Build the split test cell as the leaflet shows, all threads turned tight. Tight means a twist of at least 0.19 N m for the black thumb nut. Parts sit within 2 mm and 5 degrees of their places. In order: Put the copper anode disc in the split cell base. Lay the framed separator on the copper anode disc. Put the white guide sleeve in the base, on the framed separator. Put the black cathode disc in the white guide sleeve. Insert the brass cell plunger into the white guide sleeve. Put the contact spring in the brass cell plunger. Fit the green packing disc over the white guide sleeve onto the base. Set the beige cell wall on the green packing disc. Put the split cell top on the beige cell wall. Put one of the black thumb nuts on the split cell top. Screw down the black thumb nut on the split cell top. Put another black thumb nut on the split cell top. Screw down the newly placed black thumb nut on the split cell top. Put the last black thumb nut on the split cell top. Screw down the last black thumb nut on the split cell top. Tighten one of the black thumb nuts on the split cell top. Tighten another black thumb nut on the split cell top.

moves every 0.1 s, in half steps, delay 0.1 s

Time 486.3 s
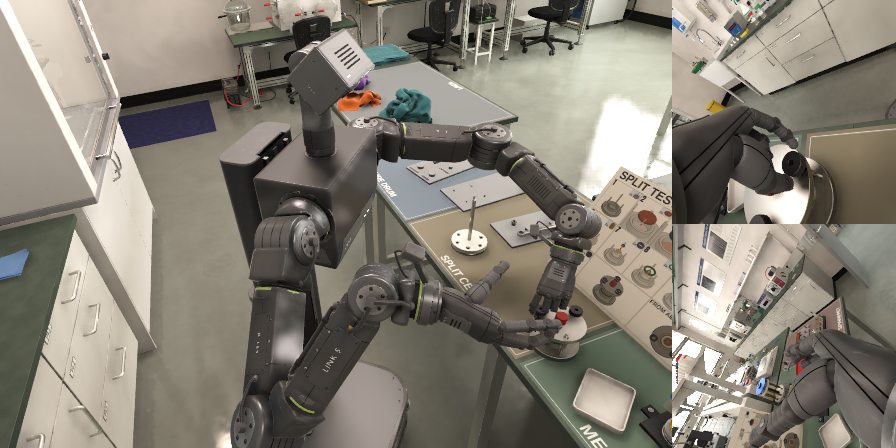C537 R555610351592495540540527412081t513490603i518589604m503590605r489590602l476588586e460663340 L598688413499600499557501582015t505480604i520442606m506462558r492465552l482466547e585632498

Lt509499500i493502500
Lt504490498i499510498
Lt501484497i501516497
Lt497485497i502515496
hold
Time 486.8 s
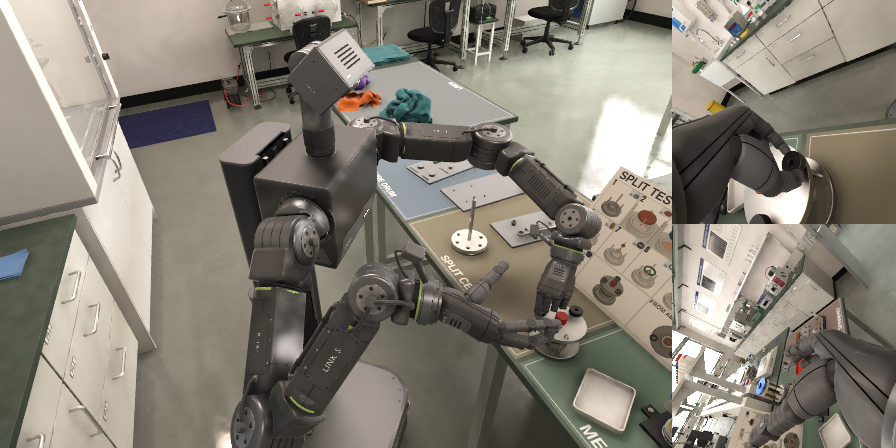C537 R555610351592495540540527412081t513490603i518589604m503590605r489590602l476588586e460663340 L598688413499600499557501582012t513478604i512445605m506462558r492465552l482466547e585632498

L498500502t497486496
Lt498485496i504514495
Lt498484496i504515495
Lt498483496i504515495
Lt499482497i502515495
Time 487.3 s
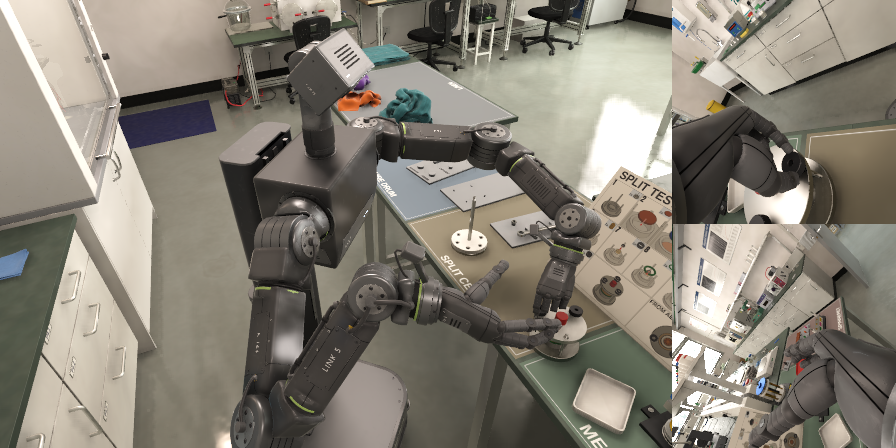C537 R555610351592495540540527412081t513490603i518589604m503590605r489590602l476588586e460663340 L598688413499600499557501582010t506477604i519447605m506462558r492465552l482466547e585632498

Li501515495
Lt503483498i499515496
Lt497497500i502502500
Lt497500500i503498500
Lt496502500i503496500
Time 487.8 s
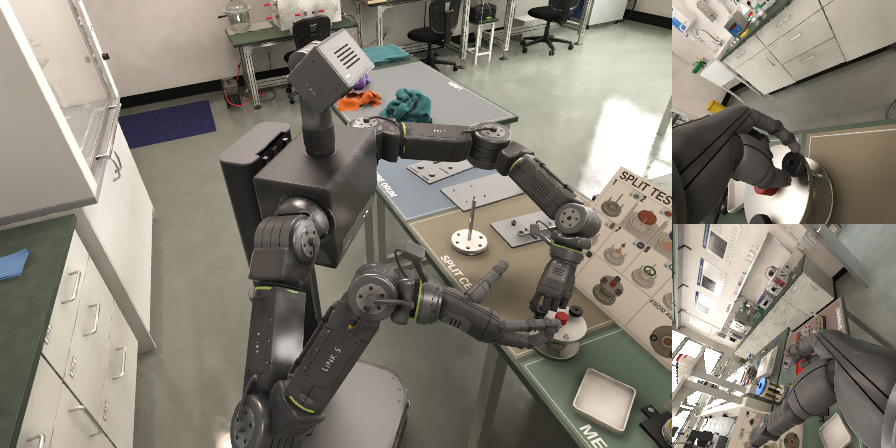C537 R555610351592495540540527412081t513490603i518589604m503590605r489590602l476588586e460663340 L598688413500600499557501582005t499474604i526450605m506462558r492465552l482466547e585632498

Lt499503500i501496500
Lt505506500i495493500
Lt513507500i489493500
Lt515506500i486494500
Lt511502500i490499500
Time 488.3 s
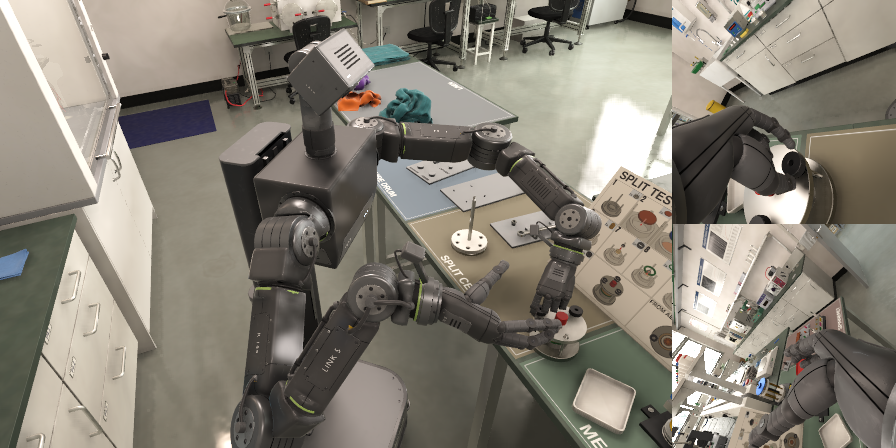C537 R555610351592495540540527412081t513490603i518589604m503590605r489590602l476588586e460663340 L598688413499600499557501582015t506480605i519442605m506462558r492465552l482466547e585632498

Lt506494499i496507499
Lt502487498i501514498
Lt501484497i502516497
Lt497485496i502514496
Li503514496
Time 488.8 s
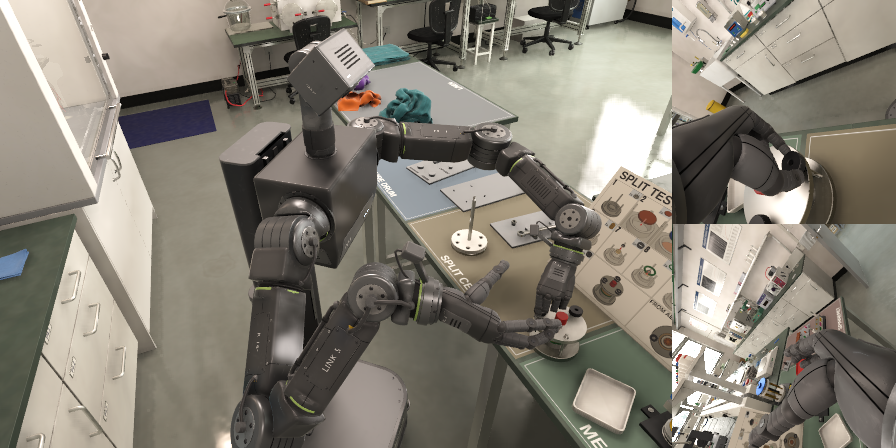C537 R555610351592495540540527412081t513490603i518589604m503590605r489590602l476588586e460663340 L598688413499600499557501582012t513479605i512445605m506462558r492465552l482466547e585632498

Lt497485496
Lt498484496i504514495
Lt498483496i503515495
Lt498482497i503515495
Lt500482497i502515495
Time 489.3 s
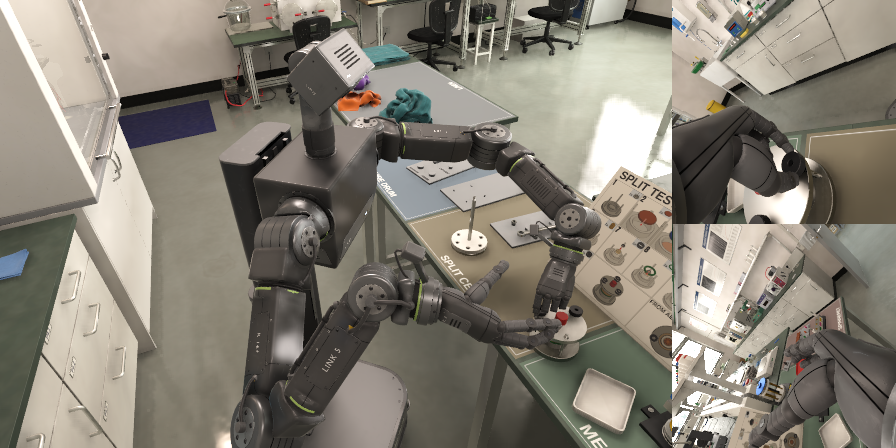C537 R555610351592495540540527412081t513490603i518589604m503590605r489590602l476588586e460663340 L598688413499600499557501582010t506477605i519447605m506462558r492465552l482466547e585632498

Lt502482497i501515495
Lt504482497i498515495
Lt497498500i503500500
Lt496501500i504497500
Lt497502500i503496500
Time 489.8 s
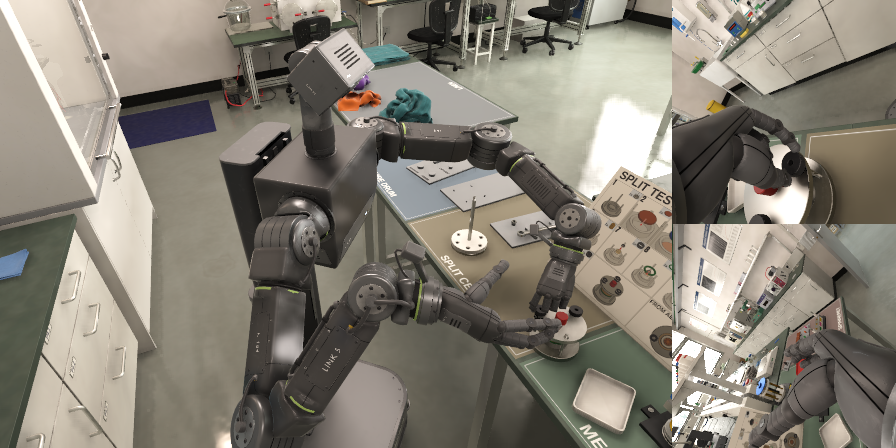C537 R555610351592495540540527412081t513490603i518589604m503590605r489590602l476588586e460663340 L598688413500600499557501582005t499474605i526450605m506462558r492465552l482466547e585632498

Lt502505500i498494500
Lt509507500i491493500
Lt514507500i486494500
Lt513504499i488497500
Lt508497499i494503500
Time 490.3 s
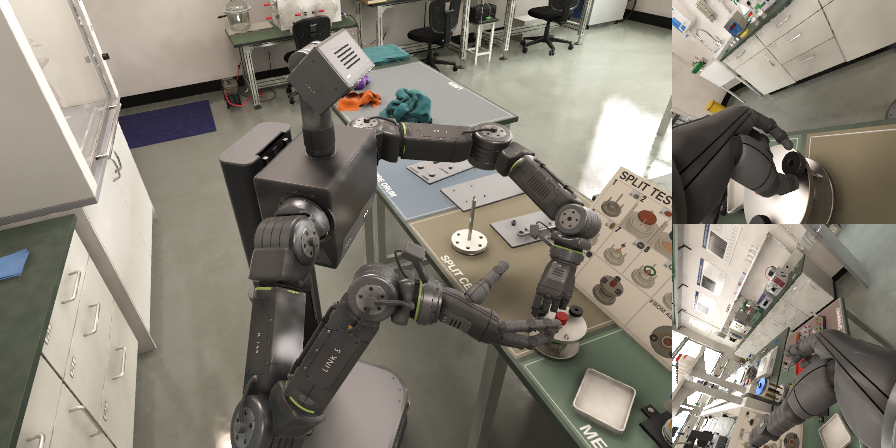C537 R555610351592495540540527412081t513490603i518589604m503590605r489590602l476588586e460663340 L598688413499600499557501582017t511481605i514441605m506462558r492465552l482466547e585632498

Lt503489498i499511498
Lt502484497i502516497
Lt498485497i502514497
hold
Lt498485497i503514496
Lt498484496
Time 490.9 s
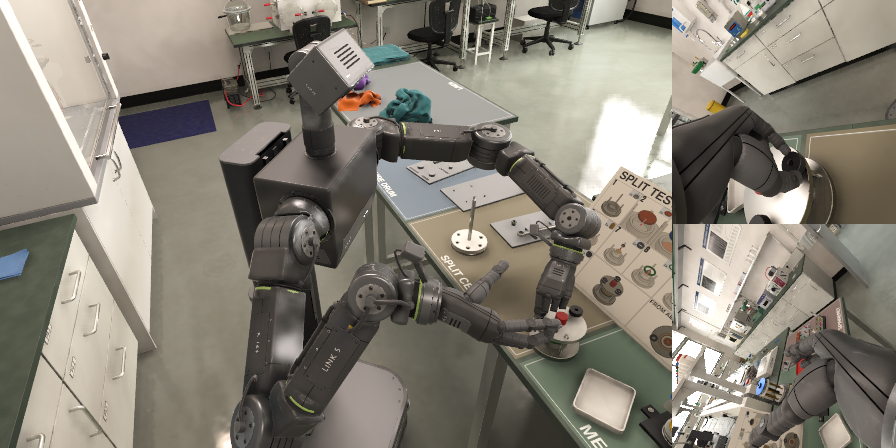C537 R555610351592495540540527412081t513490603i518589604m503590605r489590602l476588586e460663340 L598688413499600499557501582012t511478605i513445606m506462558r492465552l482466547e585632498

Lt498483496i504515495
Lt498483496
Lt499482497i503515495
Lt501482497i501516495
Lt502482497
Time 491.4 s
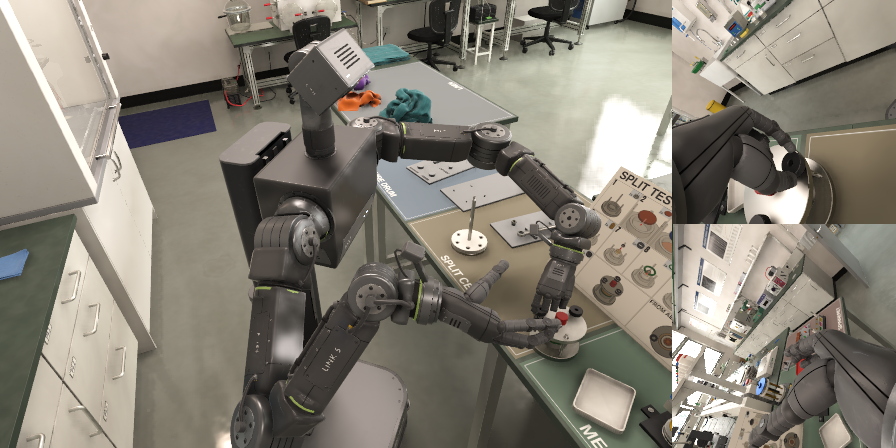C537 R555610352592495540540527412081t513490603i518589604m503590605r489590602l476588586e460663340 L598688413500600499557501582007t503475605i523449605m506462558r492465552l482466547e585632498

Lt496497500i502501500
Lt495500500i503498500
Lt495501500i504497500
Lt500503500i501496500
Lt507506500i494493500
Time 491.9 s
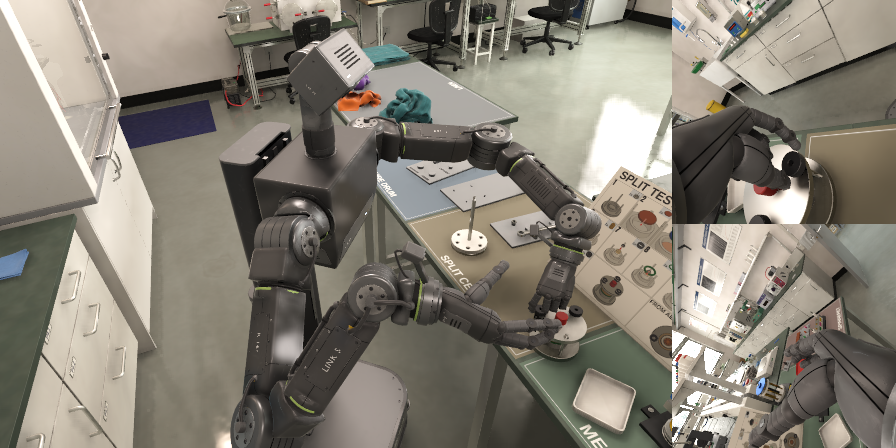C537 R555610351592495540540528412081t513490603i518589604m503590605r489590602l476588586e460663340 L598688413499600499557501582008t497476605i528447605m506462558r492465552l482466547e585632498

Lt513507500i487493500
Lt514505499i486495500
Lt510500499i492501500
Lt505492498i498508499
Lt501486497i501515497
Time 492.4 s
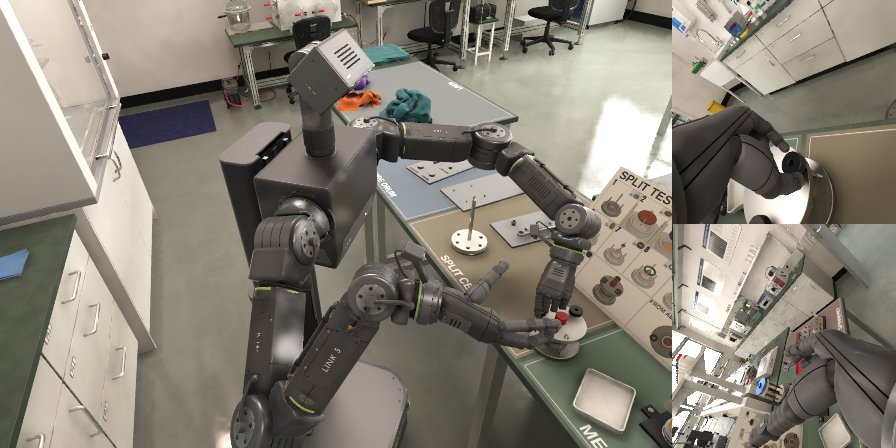C537 R555610351592495540540527412081t513490603i518589604m503590605r489590602l476588586e460663340 L598688413499600499557501582014t513480604i513444605m506462558r492465552l482466547e585632498

Lt501484497i502515497
Lt498486497i502513496
Lt497486497i502513496
Lt497485496i503514495
Lt497484496i504514495
Lt497483496
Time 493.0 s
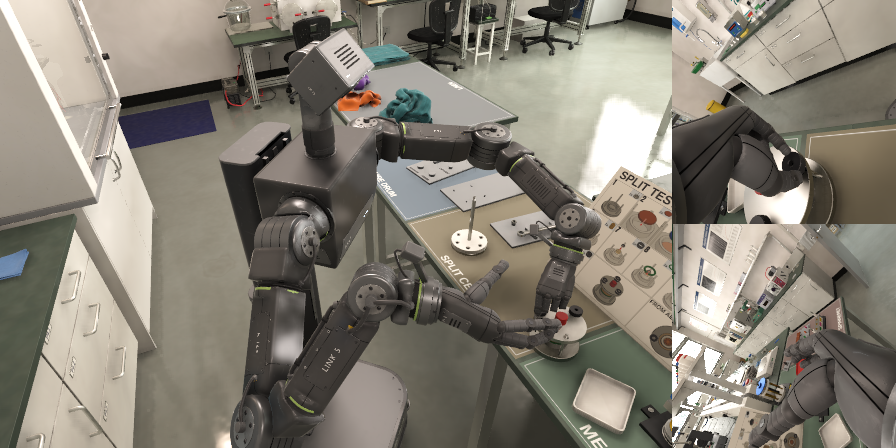C537 R555610351592495540540527412081t513490603i518589604m503590605r489590602l476588586e460663340 L598688413499600499557501582011t511478604i515446605m506462558r492465552l482466547e585632498

Lt498482497i503514496
Lt499482497i501515496
Lt501482497i500515496
Lt503482497i498515495
Lt503490499i500508497
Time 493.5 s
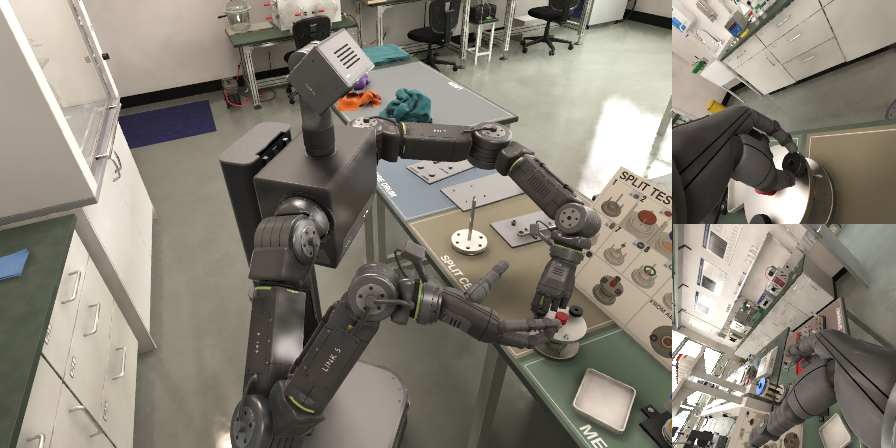C537 R555610352592495540540527412081t513490603i518589604m503590605r489590602l476588586e460663340 L598687413500600499557501582006t503475605i523450606m506462558r492465552l482466547e585631498

Lt497497500i502501499
Lt494501499i504497500
Lt496502499i502495500
Lt503506499i497493500
Lt510508500i490492500
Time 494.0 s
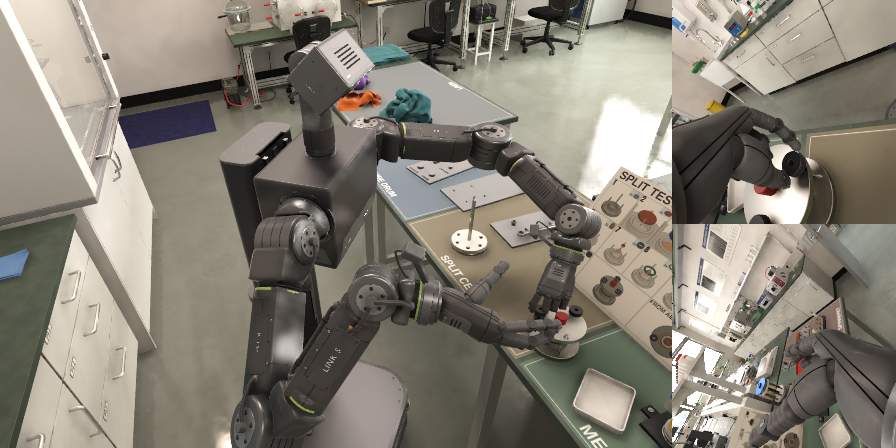C537 R555610351592495540540528412081t513490603i518589604m503590605r489590602l476588586e460663339 L598688413499600499557501582008t497475604i527447605m506462558r492465552l482466547e585632498

Lt514506500i487494500
Lt499499500i501501500
Lt502500500i499500500m500501502r500500501l500500501
Lt504501500i496498500m500501504r500500502
Lt507502500l500500501
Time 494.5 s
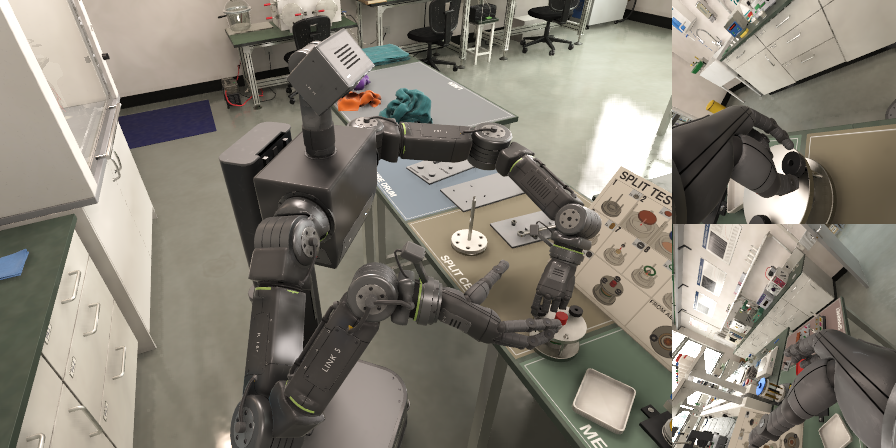C537 R555610351592495540540527412081t513490603i518589604m503590605r489590602l476588586e460663340 L598688413499600499557501582015t507480605i519442605m506463559r492465552l482466548e585632498

Lt504493500i495502500r500501503l500501502
Lt502494500r500501502
Lt501499500i499504500
Li500505500
Li501505500
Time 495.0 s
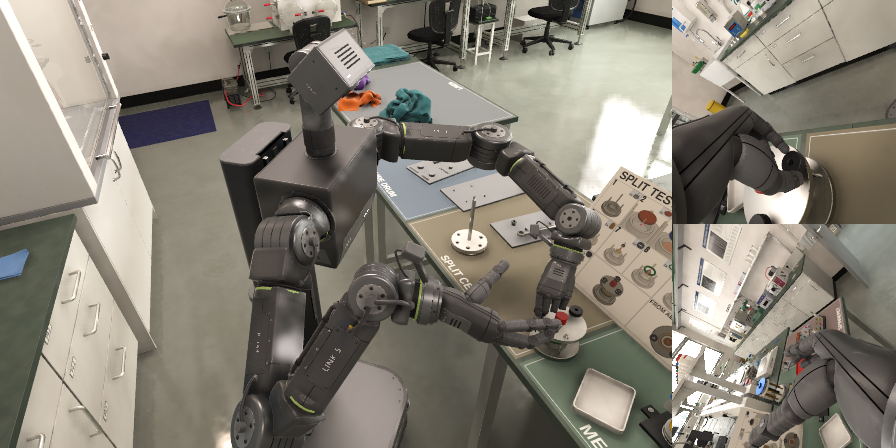C537 R555610351592495540540527412081t513490603i518589604m503590605r489590602l476588586e460663340 L598688413499600499557501582014t512480605i512443605m506464562r492466555l482467550e585632498

Lt501495499i501502500
Lt501489498i501505499m500500499r500500499l500500499
Lt501485496i501509497m500500497r500500497l501500498
Lt501485496i501511496
Lm500500497l501499498
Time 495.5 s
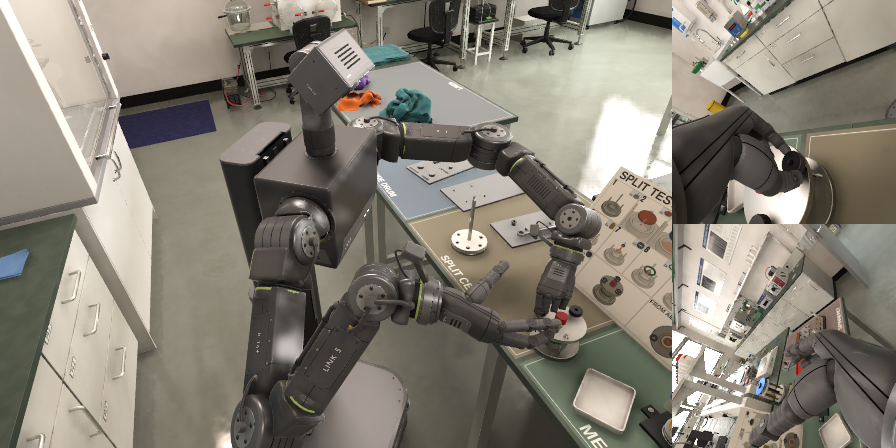C537 R555610351592495540540527412081t513490603i518589604m503590605r489590602l476588586e460663340 L598688413499600499557501582012t511478604i512445605m506463559r492466553l482467548e585632498

Lt502487497m500500497r500500498l501500498
Lt502489498i501509498r500500498l500500498
Lt502493499i501505499m500500497r500500498l500500498
Li501504499r500500498
Lr500499499l500499499
hold
Lm500500501
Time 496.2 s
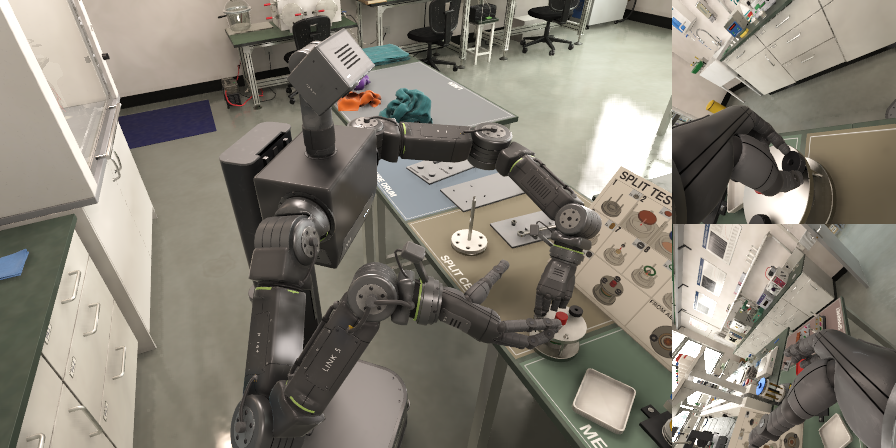C537 R555610351592495540540527412081t513490603i518589604m503590605r489590602l476588586e460663340 L598688413499600499557501582013t512479605i513444605m506463555r492465549l482466545e585632498

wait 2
Lt502492498
Li501506499m500499499r500499499
Lt502491498
Lt502490498i501507498l500500499
Li501508498m500500499r500500499l500499499
Lt502488497i501509497m500500498r500500498l500499499
Li501509498l500499499
Lr499499499
Lt501488497i501511497m500500501r500500501l500500501
Lt500500499i500500499m500500502
Lt500505500i500495500m500500503r500501502l500501502
Lr500501502
Lt501503500m500500502l501500502
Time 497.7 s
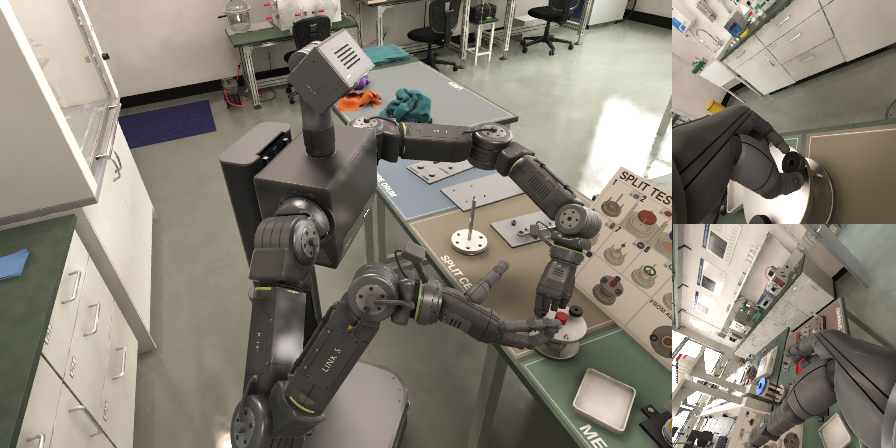C537 R555610351592495540540527412081t513490603i518589604m503590605r489590602l476588586e460663340 L598688413499600499557501582018t512482604i513441605m506462556r492465550l481466545e585632498

Lt502501500i499499500r500500502
Lm500500502
Lt501497500i500503500
Lt500490499i501510499r500500501l500501501
Lt500484498i502515497
Lt497485497i502515496m500500501
hold
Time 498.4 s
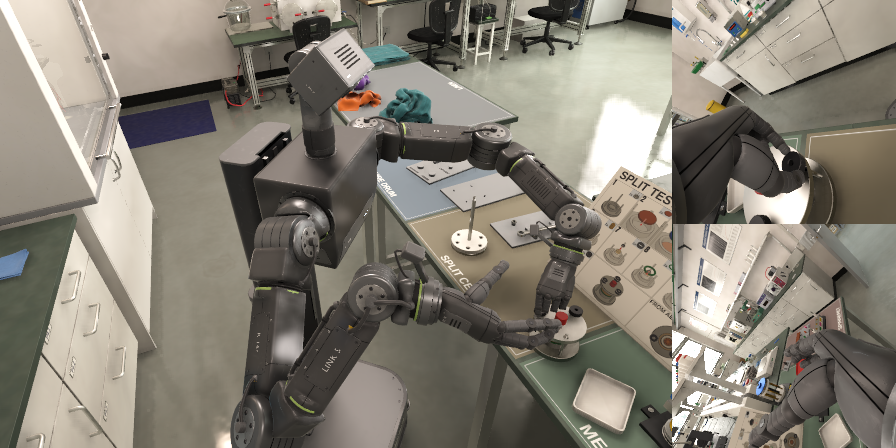C537 R555610351592495540540527412081t513490603i518589604m503590605r489590602l476588586e460663340 L598688413499600499557501582012t513479605i513446605m506463559r492465552l482466547e585632498

L500500502t497486497i503513496r500500501
Lt497485496i504514495
Lt496484496
Lt496483496i504514495
Lt496482497i503515496l500500501
Lt497482497
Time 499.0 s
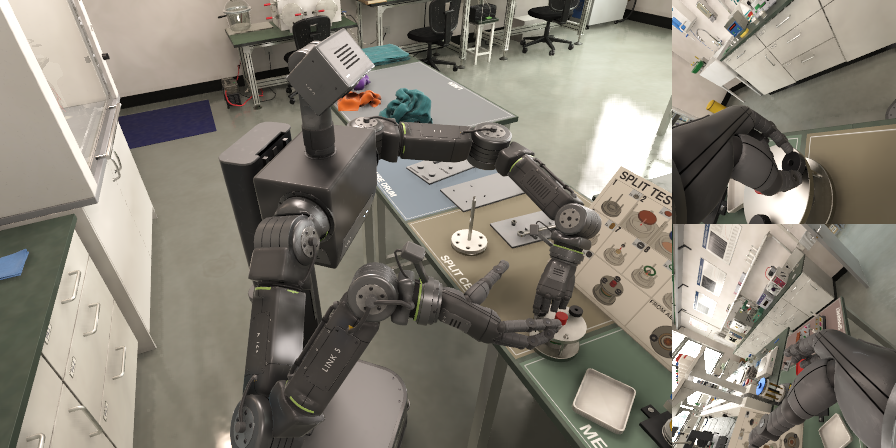C537 R555610351592495540540527412081t513490603i518589604m503590605r489590602l476588586e460663340 L598688413499600499557501582010t509478605i520447605m506463559r492465553l482466547e585632498

Lt499482497i499515495
Lt502486498i498512496
Lt499490499i499507498
Lt493496499i502500500
Lt490499498i504496500
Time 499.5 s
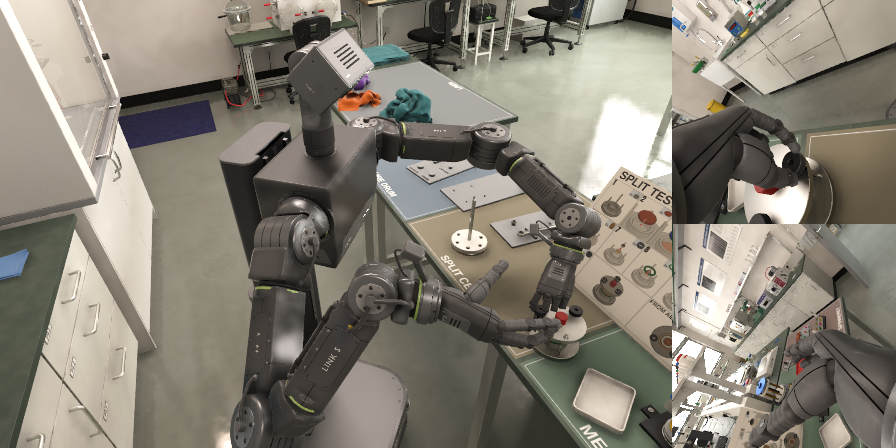C537 R555610352592495540540527412081t513490603i518589604m503590605r489590602l476588586e460663340 L598687413499600499557501582007t505476606i525451605m506463559r492465553l482466548e585632498

Lt494501498i502495500
Lt503506499i496492500
Lt511508500i490492500
Lt513507500i487494500
Lt499499500i501501500
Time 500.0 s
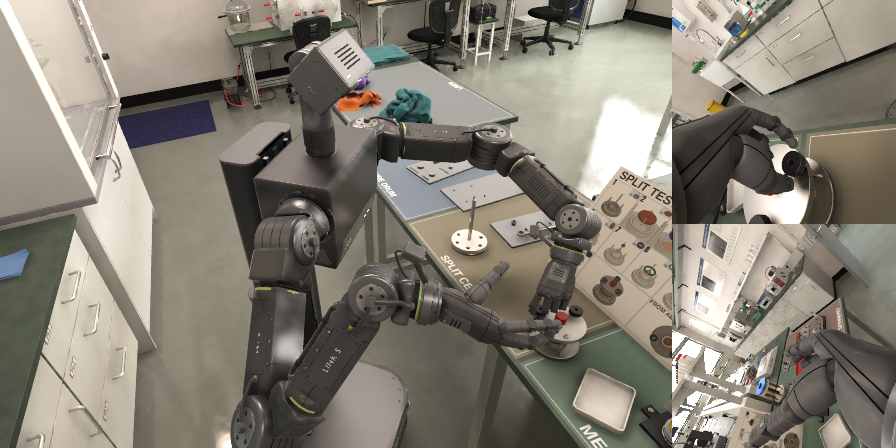C537 R555610351592495540540527412081t513490603i518589604m503590605r489590602l476588586e460663340 L598688413499600499557501582016t505481605i521442605m506463559r492465553l482466548e585632498

Lt502500500i498499501m500501502r500500501
Lt505500500i495498501m499501503r500500502l501501502
Lt507500499i493498500
Lt504504500i496496500l500500501
Lm500500501r500501501
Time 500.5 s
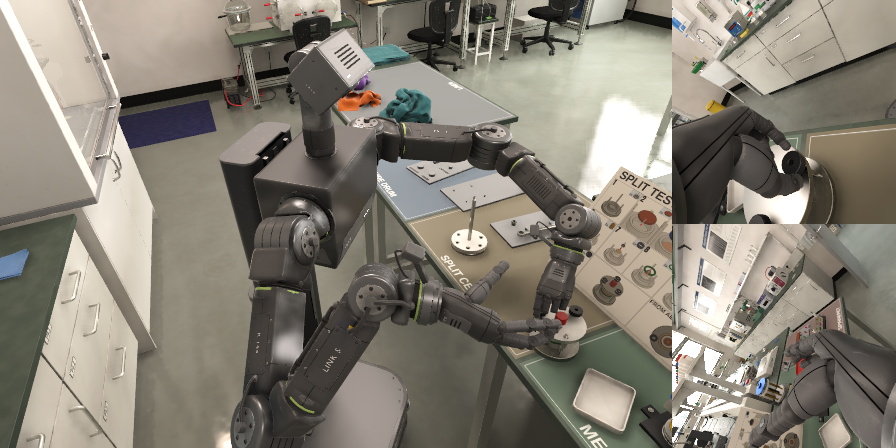C537 R555610351592495540540527412081t513490603i518589604m503590605r489590602l476588586e460663340 L598688413499600499557501582017t512481604i514439605m505464562r492465555l482467550e585632498

Li499498500
Lt500501500
L498494502l500501500
L498488502
L501478508500498500500
L505466521500494500500
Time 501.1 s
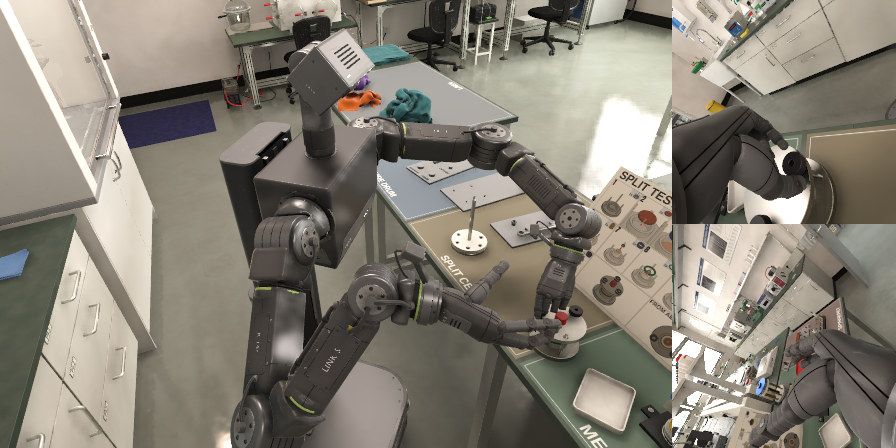C537 R555610351592495540540527412081t513490603i518589604m503590605r489590602l476588586e460663340 L598687413499600499557501582022t513485605i513437605m505464562r492466556l482467550e585631498

L512464549500484500500t500501500i500499500
L521470580500470500500
L529482608500460500500e492476612
L534492627500454500500t500501500
L537496636500452500500
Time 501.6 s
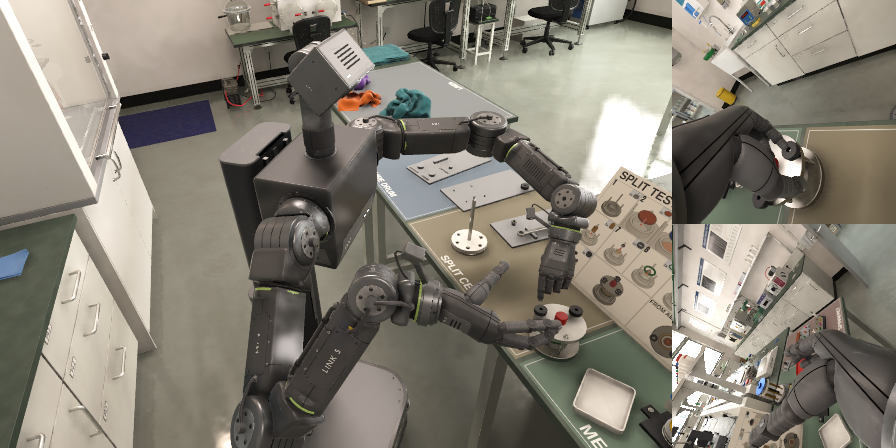C537 R555610351591495540540527412081t513490603i518589604m503590605r489590602l476588586e460664339 L602681426500600499542500591023t513485605i513436605m505464562r492466556l482468550e584627516

L539498638502450500500
L539498638502450500500e455488616
L539500638502450500500e448488609
L537500638500450500500e443492602
L537500638500450500500e440494596
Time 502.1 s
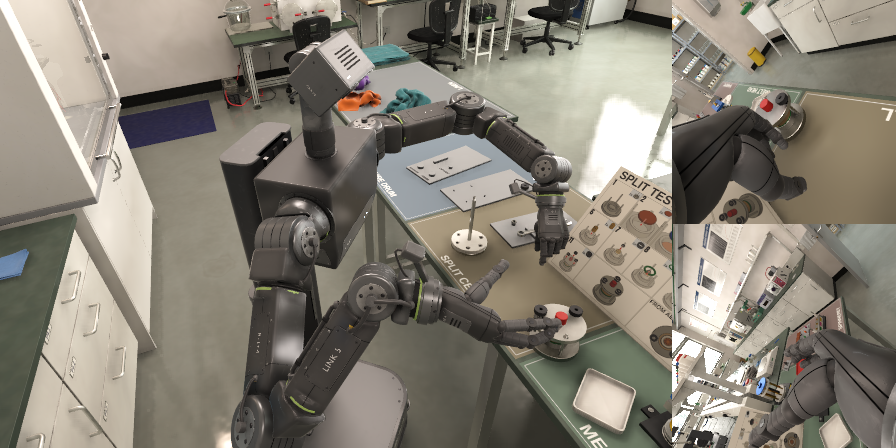C537 R555610352591495540540527412081t513490603i518589604m503590605r489590602l476588586e460663340 L611681455500600500508500600024t513486605i513436605m505464562r492466556l482468550e574624542

L537500638500450500500
L539498638502450500500
L539498636502450500500
L539498636502450500500
L539500636502450500500
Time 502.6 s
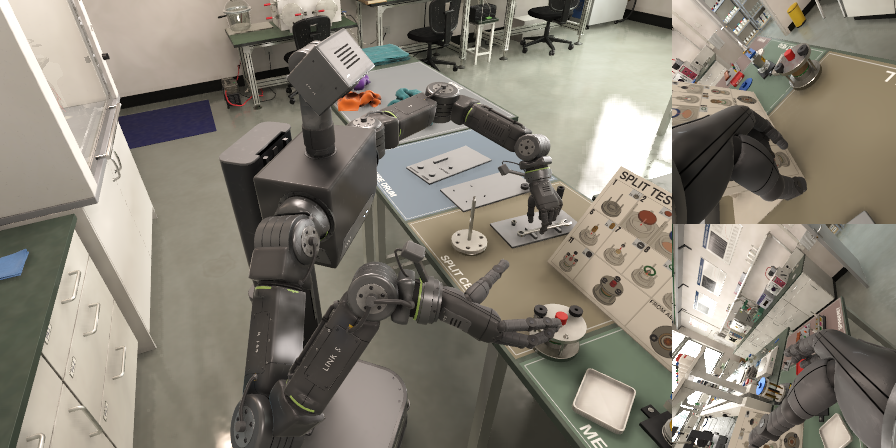C537 R555610352591495540540527412081t513490603i518589604m503590605r489590602l476588586e460663339 L619681483500600500471500596024t513486605i513436605m505464562r492466556l482468550e561624558

L539498638500450500500
L539498638500450500500
L539498638500450500500
L537504636502450500500
L537510634502450500500
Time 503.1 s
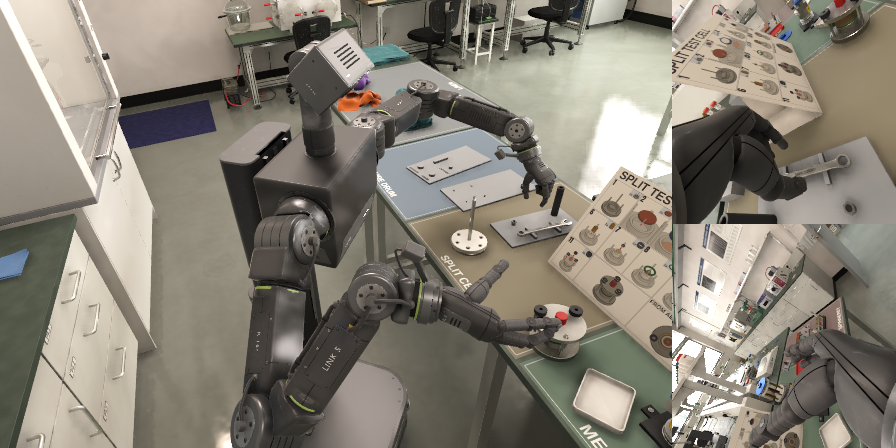C537 R555610352591495540540527412081t513490603i518589604m503590605r489590602l476588586e460663339 L628681512500600499439500579024t513486605i513436605m505464562r492466556l482468550e550625567

L536520629502450500500
L536532627502450498500
L535542625502450498500
L535550625502450498500
L535552623502450500500
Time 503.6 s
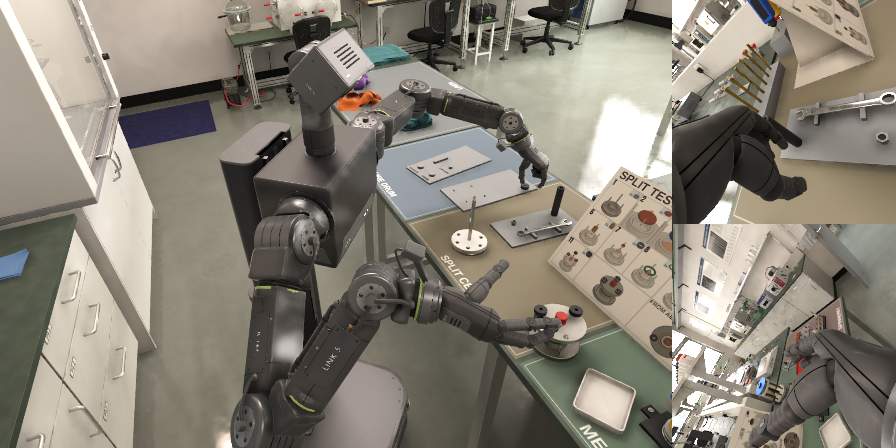C537 R555610352592495540540527412081t513490603i518589604m503590605r489590602l476588586e460663339 L636687539499600500415500553024t513486605i513436605m505464562r492466556l482468550e547626569

L534550619502452500500
L528544602502458498500
L522534578502468498500
L512520549502480498500e518502491
L506508523e513496494
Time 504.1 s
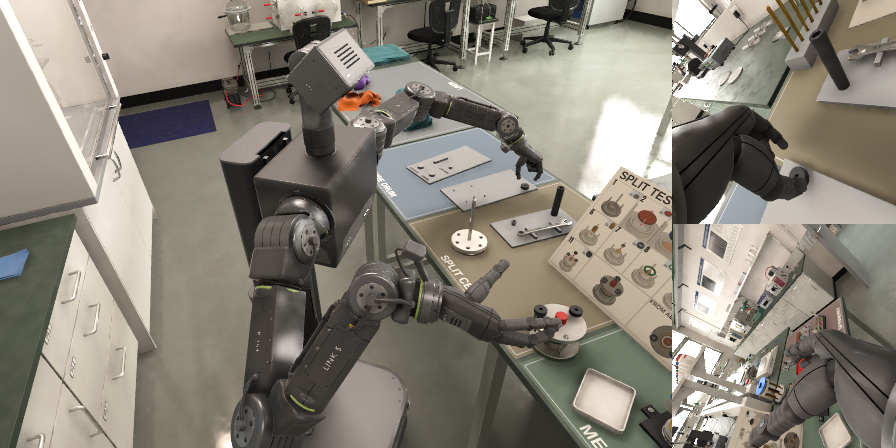C537 R555610352592495540540527412081t513490603i518589604m503590605r489590602l476588586e460663339 L642697561499600500403499525024t513486605i513436605m505464562r492466556l482468550e551628566

hold
hold
hold
hold
L498508500
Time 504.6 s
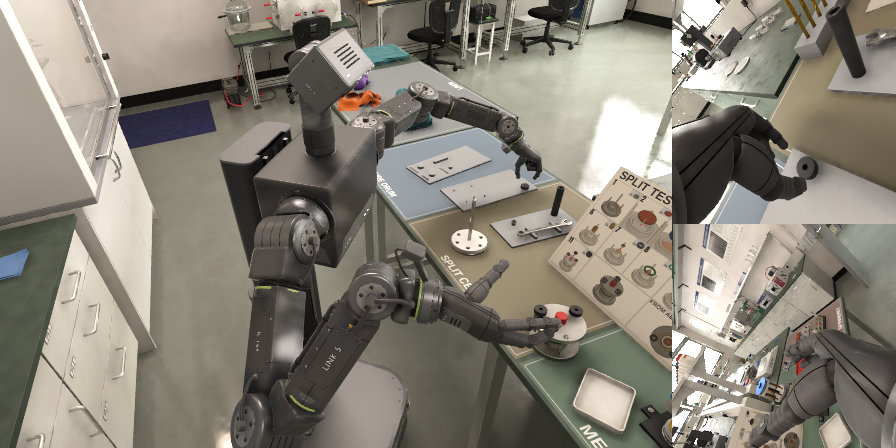C537 R555610352592495540540527412081t513490603i518589604m503590605r489590602l476588586e460663339 L643697562499600501403499523024t513486605i513436605m505464562r492466556l482468550e551627566

L498516500
L498530500498498498500
L498538498
L498538498
L498530498
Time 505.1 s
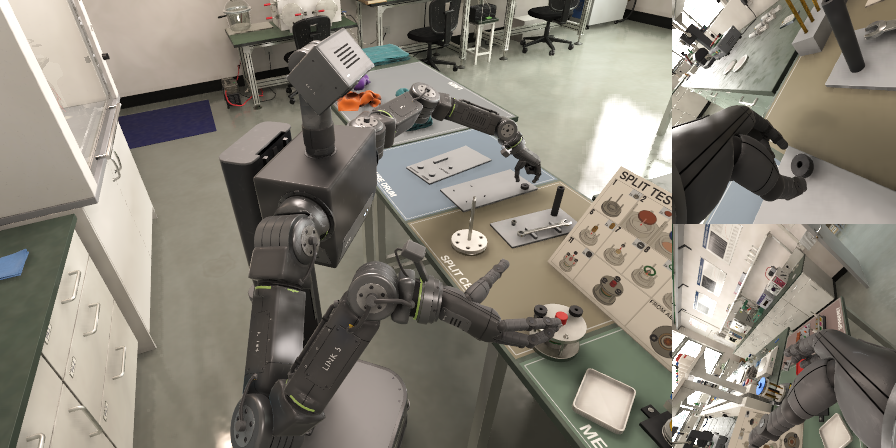C537 R555610352592495540540527412081t513490603i518589604m503590605r489590602l476588586e460663339 L643702562500600500402500522024t513486605i513436605m505464562r492466556l482468550e553629564

L498518500
hold
hold
hold
Lt500497500i500503500
Lt500494500i500505500
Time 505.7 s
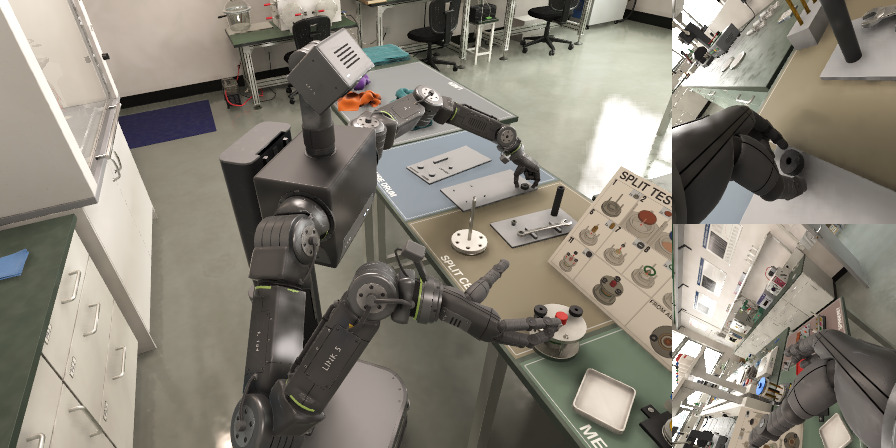C537 R555610352592495540540527412081t513490603i518589604m503590605r489590602l476588586e460663340 L643706562500600500402500522023t513485605i513436606m505464562r492466556l482468550e554630564

Li500506500
Lt500495500i500506500
Lt500495500i500506500
Lt500495500i500506500
Lt500498499i500503499
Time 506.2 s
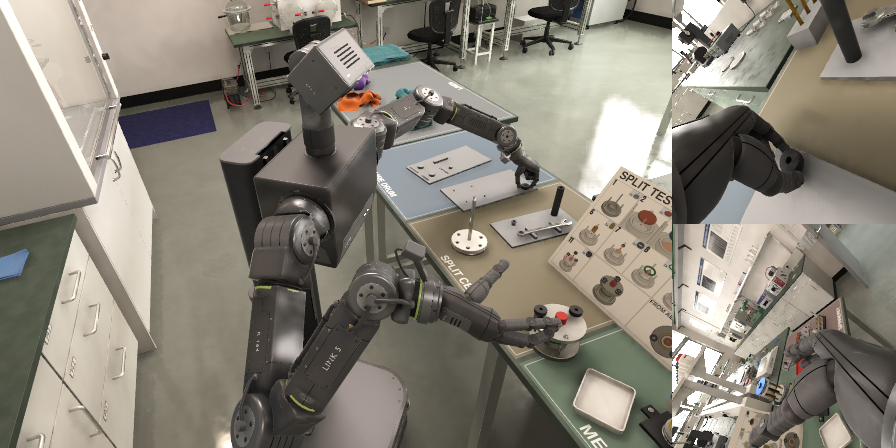C537 R555610352592495540540527412081t513490603i518589604m503590605r489590602l476588586e460663340 L643706562500600500402500522013t513479605i513443606m505464562r492466556l482468550e554630564

Lt501494498i501507498m500500499r500500499
Lt501489497i502511497m500500497r500500497l501500498
Lt501487497i502512497
Lm500500497r500500497l501499498
Li501512496m500500497l501500498
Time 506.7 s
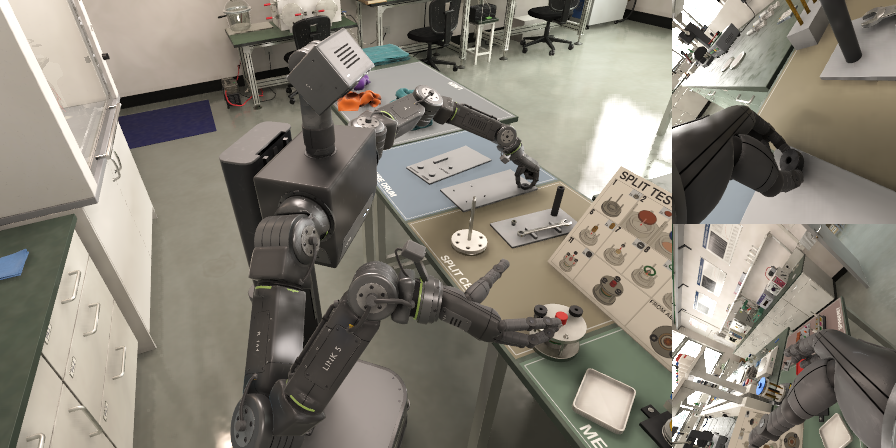C537 R555610352592495540540527412081t513490603i518589604m503590605r489590602l476588586e460663340 L643706562500600500402500522011t513478604i513445606m505464559r492466553l482467548e554630564

Lt500492498i500509497r500500498l501500498
Lt500495499i500505499m500500497r500500498l500500498
hold
Lt500494499r500499499l500499499
hold
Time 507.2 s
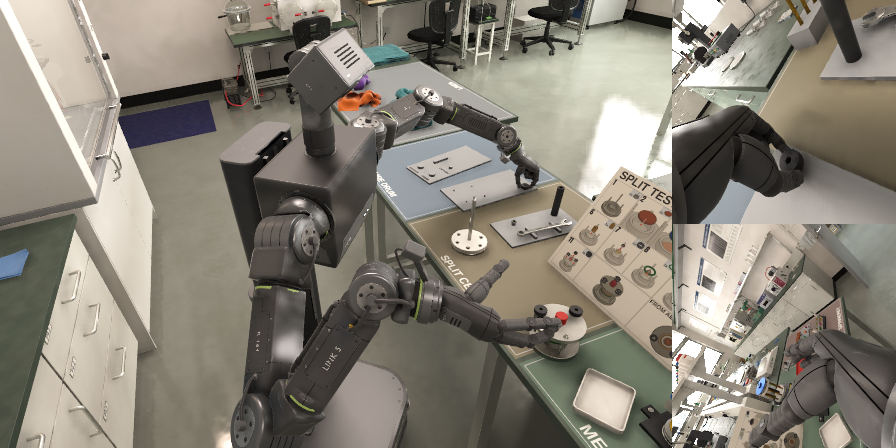C537 R555610352592495540540527412081t513490603i518589604m503590605r489590602l476588586e460663340 L643706562500600500402500522012t513478604i512444606m505463555r492466550l482466545e554630564

hold
hold
L497496495
hold
hold
L496498499
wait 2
L498492500
L498482500
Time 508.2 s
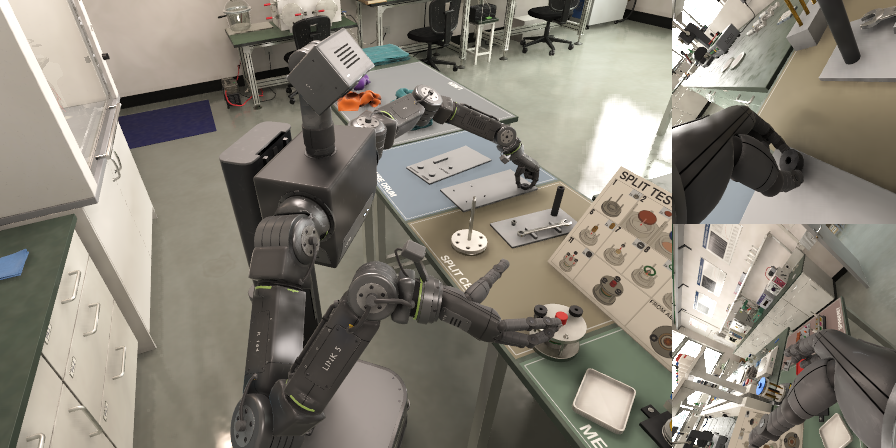C537 R555610352592495540540527412081t513490603i518589604m503590605r489590602l476588586e460663340 L643706562500600500402500522012t513478604i512444606m505463555r492466550l482466545e554629564

L498460498
L497436495
L495408491
L494388485
L494378475t499494499i501507498m500500501
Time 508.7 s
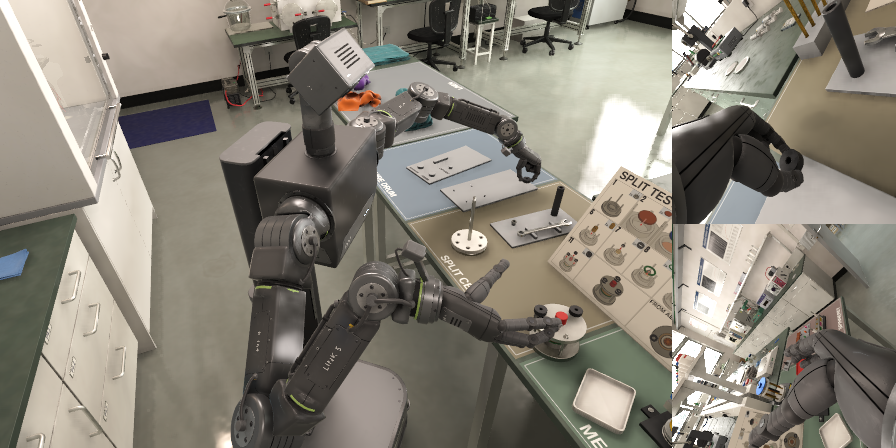C537 R555610352592495540540527412081t513490603i518589604m503590605r489590602l476588586e460663340 L643695561500600500402500522012t513478604i512444606m505463555r492466550l482466545e549626567

L494378463t499493499i501509498m500499500r499499499
L491402442t500491498m500499499l500499499
L490432425t501489497i502510497m500499498r500499498
L488464425t501488497i502511497r500499498l500499499
L490484436t501488497i502513496m500500498l500500499
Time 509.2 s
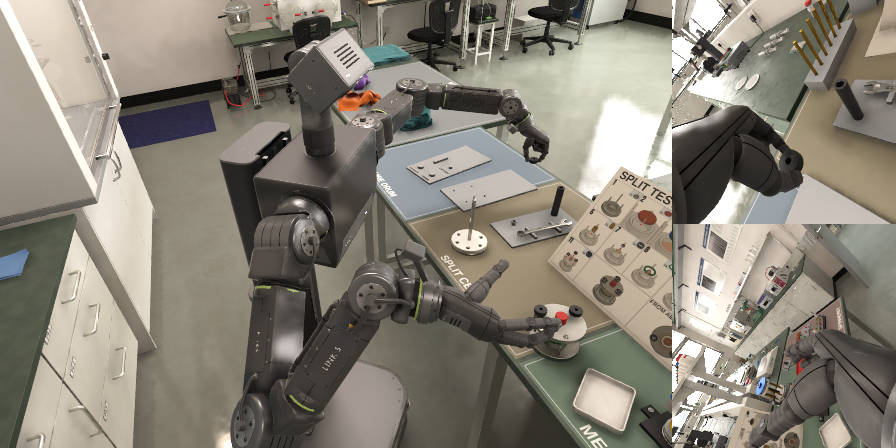C537 R555610352592495540540527412081t513490603i518589604m503590605r489590602l476588586e460663339 L642674551501600500402501522012t512478604i513445605m505462554r492465549l482465544e546624569

L492496460l500500499
hold
Lt501492498i501508498
Lt501495499i501505499m500500501
Lm500500502r500500501l500500501
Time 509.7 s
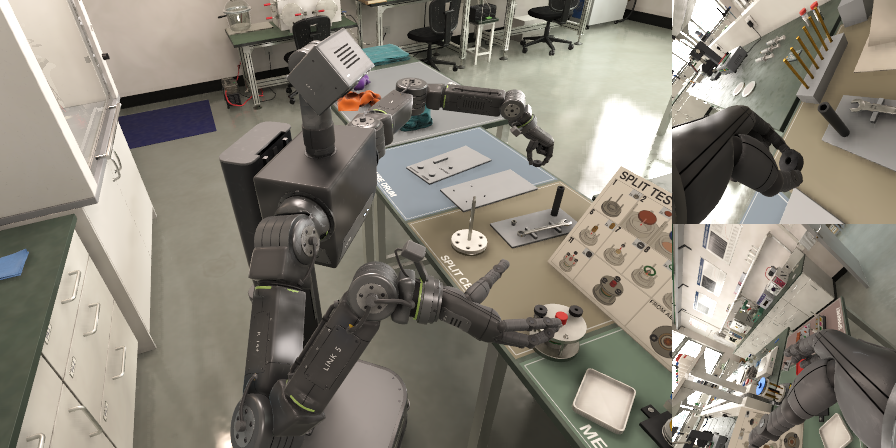C537 R555610352592495540540527412081t513490603i518589604m503590605r489590602l476588586e460663339 L641674544500600500402500522012t512478604i513445605m505463553r492464548l482465543e546624569

hold
Lm500500502r500501502l500501502 B498499497
B492496488
B484492474
B475488459
